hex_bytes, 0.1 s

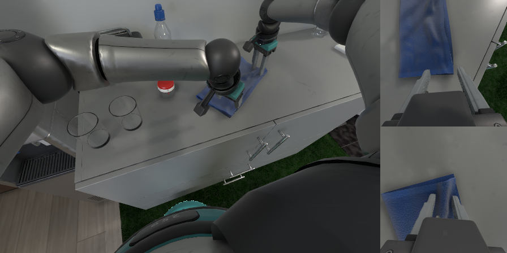R 284 411 546, 19 98 9, 49 -2 -87, 32. L 121 358 325, 31 87 40, 78 1 -62, 53. Camera 1298, 0 84 53, 100 0 0

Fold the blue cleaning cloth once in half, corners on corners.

7F87F881680080080098B800800800800800800550
